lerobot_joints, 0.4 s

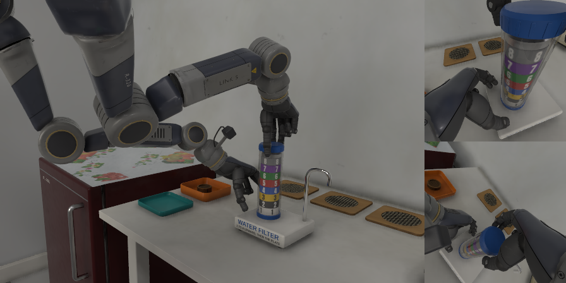R joints -44 50 59 82 -20 -79 -40, 594 -90 211, 0 -1 -100, 92 38 0, 64, tips 15 7 124, 24 86 125, 6 86 126, -10 40 66, -22 39 60. L joints -15 27 -5 57 21 -39 21, 592 -47 61, -1 -54 -84, -100 0 1, 73, tips 15 -3 124, 24 -90 126, 6 -91 125, -10 -40 66, -22 -39 60. Torso joints 656. Base. Camera -76 -592 388, 67 72 -19, 73 -68 1
{"right_j1.pos": -43.8, "right_j2.pos": 49.9, "right_j3.pos": 58.6, "right_j4.pos": 81.6, "right_j5.pos": -19.8, "right_j6.pos": -78.6, "right_j7.pos": -40.0, "right_grip.pos": 67, "right_thumb_x.pos": 15.1, "right_thumb_y.pos": 7.1, "right_thumb_z.pos": 124.1, "right_index_x.pos": 24.2, "right_index_y.pos": 85.6, "right_index_z.pos": 125.4, "right_middle_x.pos": 6.0, "right_middle_y.pos": 86.5, "right_middle_z.pos": 125.5, "right_ring_x.pos": -9.8, "right_ring_y.pos": 40.4, "right_ring_z.pos": 65.7, "right_little_x.pos": -21.7, "right_little_y.pos": 39.0, "right_little_z.pos": 59.8, "left_j1.pos": -15.4, "left_j2.pos": 27.2, "left_j3.pos": -5.2, "left_j4.pos": 56.9, "left_j5.pos": 21.4, "left_j6.pos": -39.2, "left_j7.pos": 21.1, "left_grip.pos": 76, "left_thumb_x.pos": 15.3, "left_thumb_y.pos": -2.7, "left_thumb_z.pos": 124.4, "left_index_x.pos": 23.7, "left_index_y.pos": -90.2, "left_index_z.pos": 125.8, "left_middle_x.pos": 6.2, "left_middle_y.pos": -90.9, "left_middle_z.pos": 125.4, "left_ring_x.pos": -9.9, "left_ring_y.pos": -40.1, "left_ring_z.pos": 66.2, "left_little_x.pos": -21.6, "left_little_y.pos": -39.1, "left_little_z.pos": 59.6, "t1.pos": 656.2, "forward.pos": 0.0, "left.pos": 0.0, "turn_left.pos": 0.0}

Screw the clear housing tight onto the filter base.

{"right_j1.pos": -23.8, "right_j2.pos": 58.6, "right_j3.pos": 50.9, "right_j4.pos": 58.8, "right_j5.pos": -5.0, "right_j6.pos": -100.2, "right_j7.pos": -85.4, "right_grip.pos": 67, "right_thumb_x.pos": 15.0, "right_thumb_y.pos": 7.4, "right_thumb_z.pos": 124.1, "right_index_x.pos": 24.2, "right_index_y.pos": 85.8, "right_index_z.pos": 125.4, "right_middle_x.pos": 5.9, "right_middle_y.pos": 86.6, "right_middle_z.pos": 125.6, "right_ring_x.pos": -9.8, "right_ring_y.pos": 40.3, "right_ring_z.pos": 64.9, "right_little_x.pos": -21.5, "right_little_y.pos": 39.0, "right_little_z.pos": 59.9, "left_j1.pos": -15.4, "left_j2.pos": 27.1, "left_j3.pos": -5.2, "left_j4.pos": 57.1, "left_j5.pos": 21.3, "left_j6.pos": -39.3, "left_j7.pos": 21.2, "left_grip.pos": 76, "left_thumb_x.pos": 15.4, "left_thumb_y.pos": -2.0, "left_thumb_z.pos": 124.3, "left_index_x.pos": 23.5, "left_index_y.pos": -89.8, "left_index_z.pos": 125.9, "left_middle_x.pos": 6.2, "left_middle_y.pos": -91.3, "left_middle_z.pos": 125.3, "left_ring_x.pos": -9.9, "left_ring_y.pos": -40.1, "left_ring_z.pos": 66.3, "left_little_x.pos": -21.0, "left_little_y.pos": -39.0, "left_little_z.pos": 59.0, "t1.pos": 655.8, "forward.pos": -0.2, "left.pos": 0.0, "turn_left.pos": 0.0}
